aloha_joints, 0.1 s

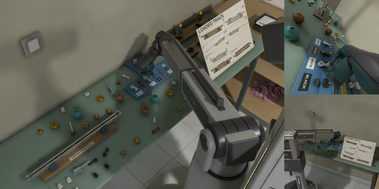R joints 54 76 277 36 -86 -106, 543 -504 33, -1 0 -100, 68 73 -1, 0, tips 18 37 106, 19 59 106, 6 36 87, -8 31 78, -18 32 70. Torso joints 693. Base. Camera 94 598 1203, 26 -62 -74, -92 -39 0
[0.944, 1.332, 0.277, 0.623, -1.497, -1.858, 0.00, 0.018, 0.037, 0.106, 0.019, 0.059, 0.106, 0.006, 0.036, 0.087, -0.008, 0.031, 0.078, -0.018, 0.032, 0.070, 0.693, 0.000, 0.000, 0.000]

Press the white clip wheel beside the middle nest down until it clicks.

[0.944, 1.344, 0.274, 0.624, -1.506, -1.851, 0.16, 0.018, 0.025, 0.108, 0.017, 0.072, 0.108, 0.006, 0.037, 0.087, -0.009, 0.031, 0.077, -0.018, 0.032, 0.071, 0.693, 0.000, 0.000, 0.000]
